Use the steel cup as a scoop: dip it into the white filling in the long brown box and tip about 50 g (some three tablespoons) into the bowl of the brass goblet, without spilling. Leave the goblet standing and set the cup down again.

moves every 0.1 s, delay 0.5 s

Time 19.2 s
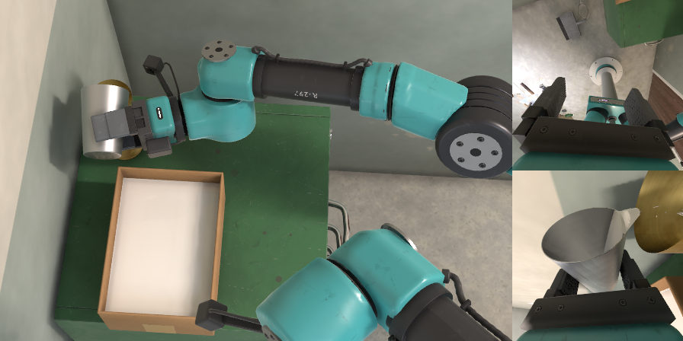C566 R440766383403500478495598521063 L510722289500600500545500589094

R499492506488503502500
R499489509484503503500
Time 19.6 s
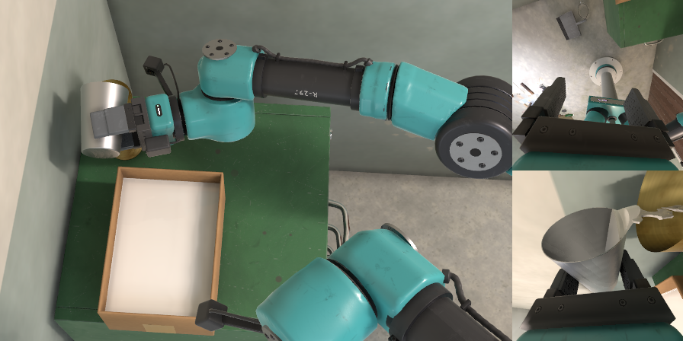C566 R439764383402498479494599514063 L510722289500600500545500589094

R499488512480504505500
R499489513480505505500
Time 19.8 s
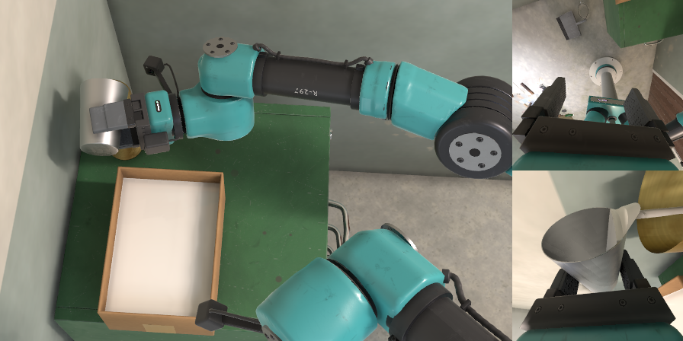C566 R439763384402496480494600508063 L510722289500600500545500589094

R500491512483505505500
R500494510487503504500
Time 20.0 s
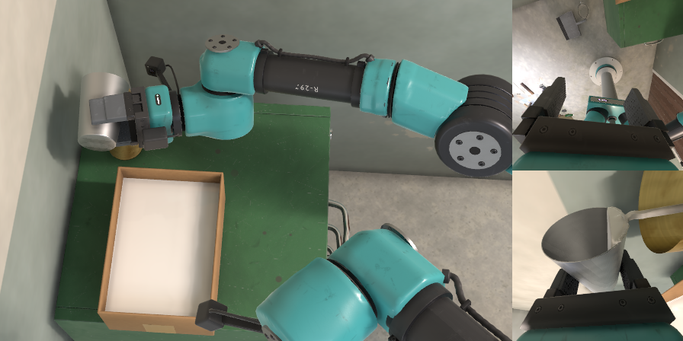C566 R439761386402492483492600496063 L510722289500600500545500589094

R500497505493502502500
hold
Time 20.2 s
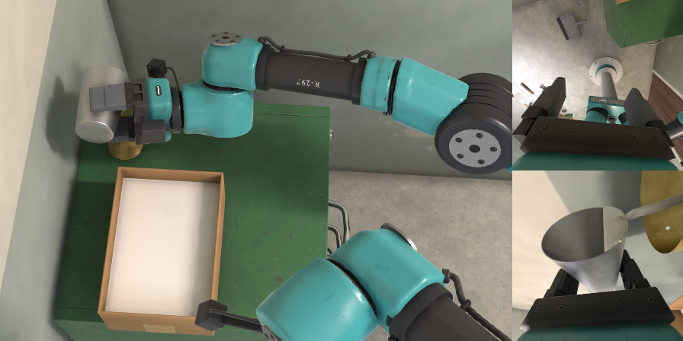C566 R438758388402487488489598481063 L510722289500600500545500589094

R500499500
hold
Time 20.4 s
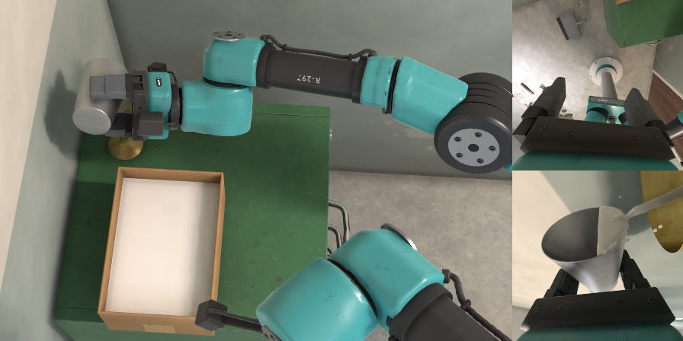C566 R438756391402482494485593467063 L510722289500600500545500589094

R500501498503499499500
R500502496507498498500
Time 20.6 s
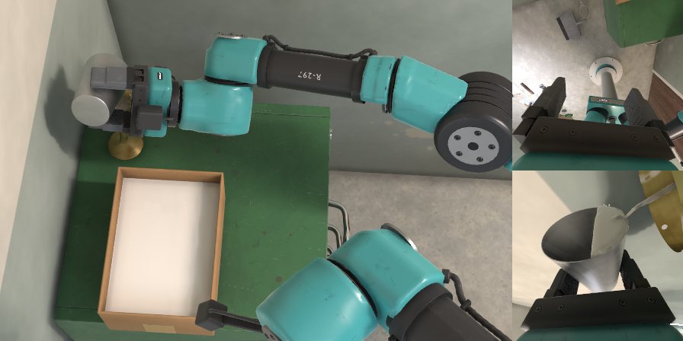C566 R438755393402479499481589458063 L510722289500600500545500589094

R500504494513497497500
R501506492516496496500
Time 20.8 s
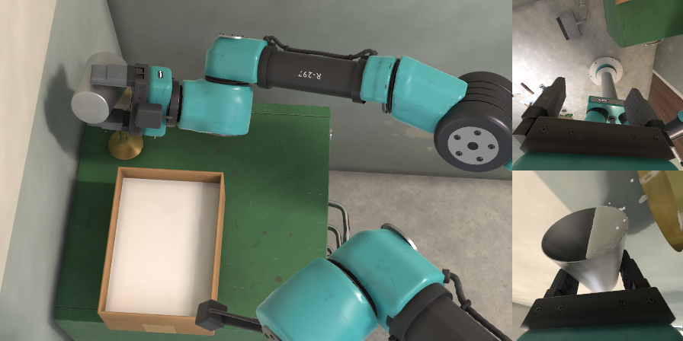C566 R438754394402478500480588456063 L510722289500600500545500589094

R501507492517496496500
R501507493516496496500
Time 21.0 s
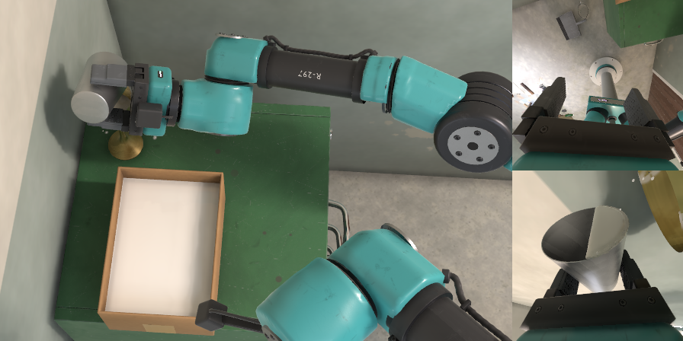C566 R438754394402478500480588456063 L510722289500600500545500589094

R500508494515497496500
R501506495514497497500
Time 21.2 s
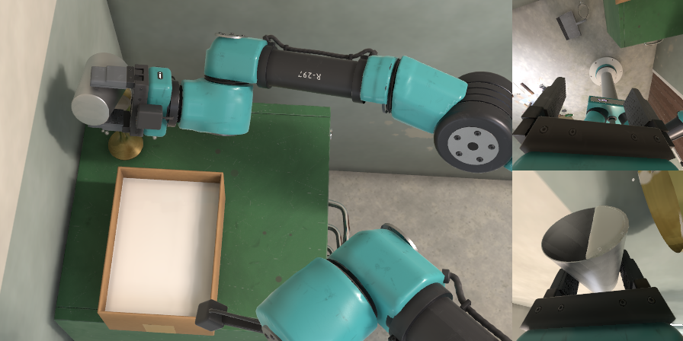C566 R438755393402480498482590460063 L510722289500600500545500589094

R501506495513497497500
R501505495514497498500
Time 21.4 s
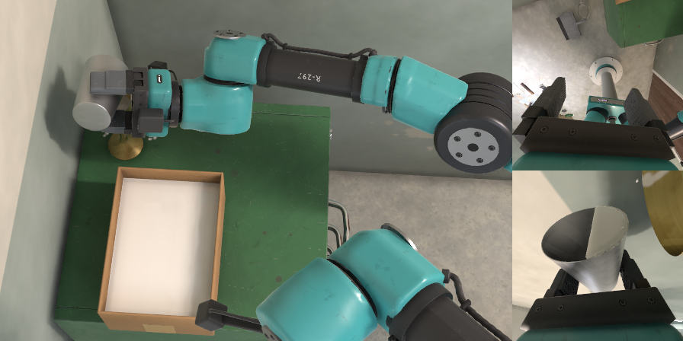C566 R438756391402483493486595471063 L510722289500600500545500589094

R501506495514497498500
R501506496515497497500
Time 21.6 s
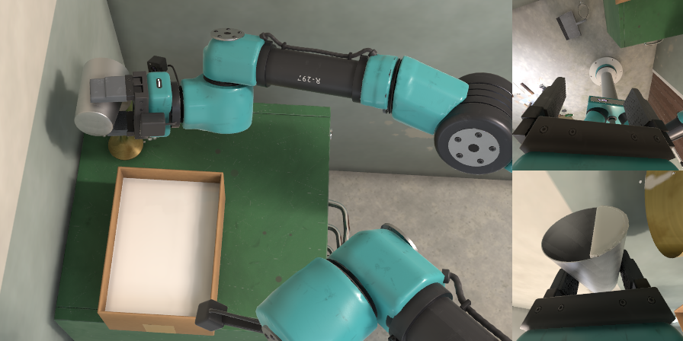C566 R439758390402487488489598482063 L510722289500600500545500589094

R502505497517497497500
R502505498518497497500
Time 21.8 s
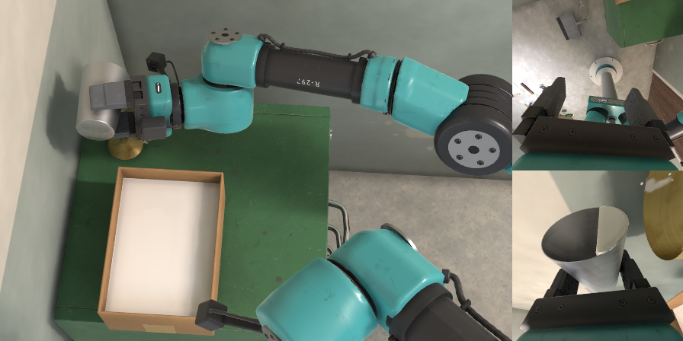C566 R439759389402490484491599493063 L510722289500600500545500589094

R503505499521497498500
R503504498522497498500
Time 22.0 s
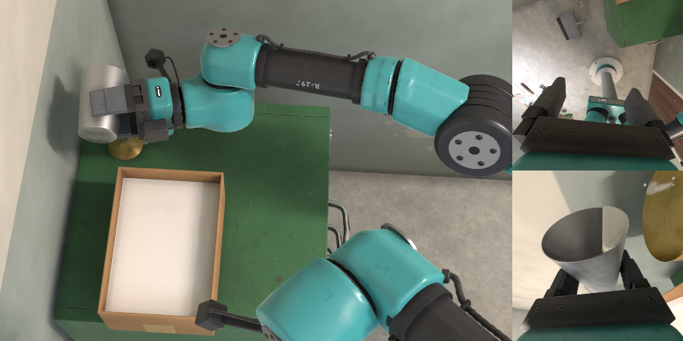C566 R439761388402493481493600503063 L510722289500600500545500589094

R503502499522497498500
R502501500521497498500
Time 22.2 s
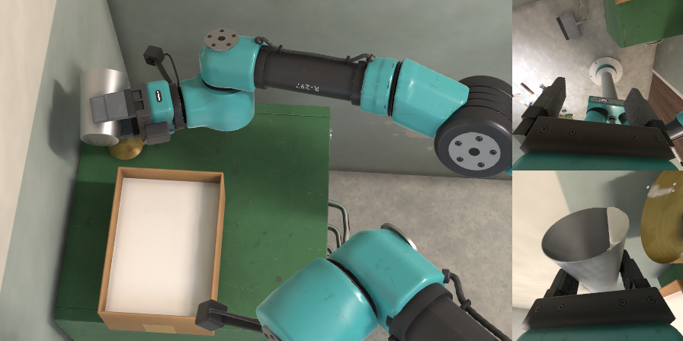C566 R439762387402498479494599514063 L510722289500600500545500589094

R502501501516498499500
R501501500510499500500
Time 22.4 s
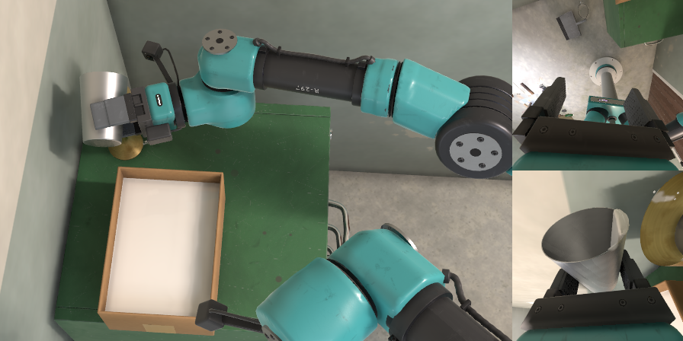C566 R440763386403502476496596527063 L510722289500600500545500589094

hold
R500499500501500500500
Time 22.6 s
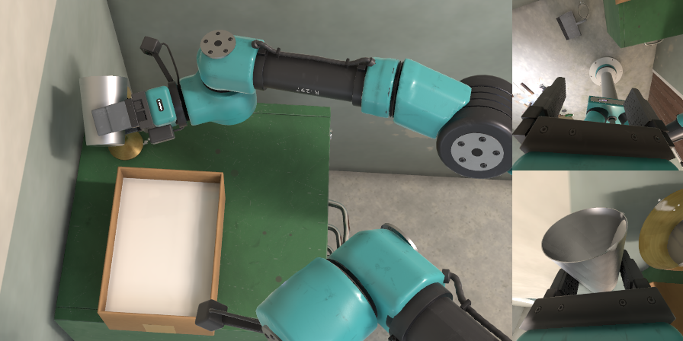C566 R440764386403507475496590543063 L510722289500600500545500589094

hold
hold
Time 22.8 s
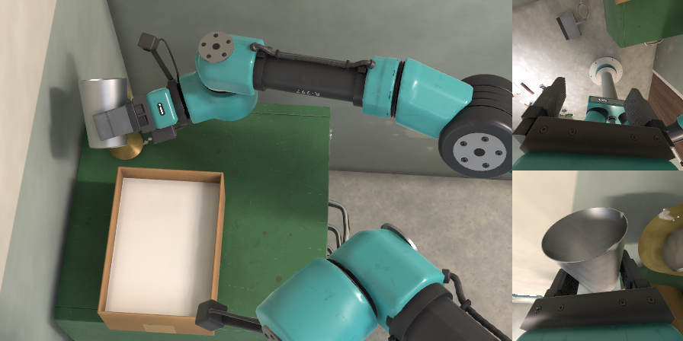C566 R441764386404513474496582557063 L510722289500600500545500589094

hold
hold
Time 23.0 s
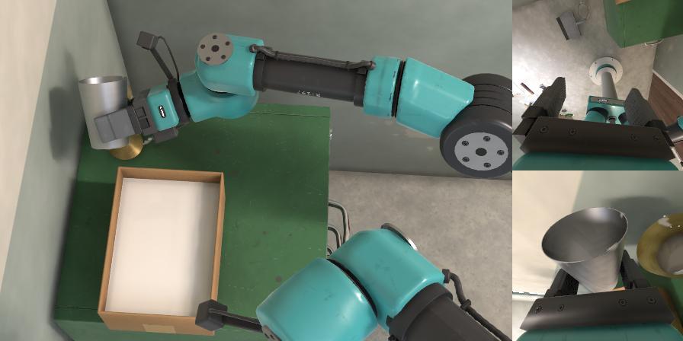C566 R441765386404515474495577564063 L510722289500600500545500589094

hold
hold
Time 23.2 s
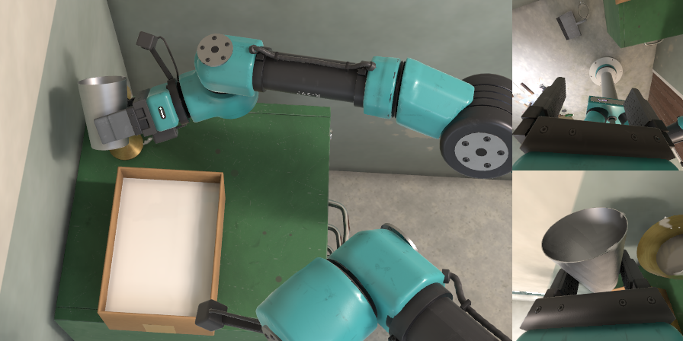C566 R441765386404515475495576564063 L510722289500600500545500589094

hold
hold
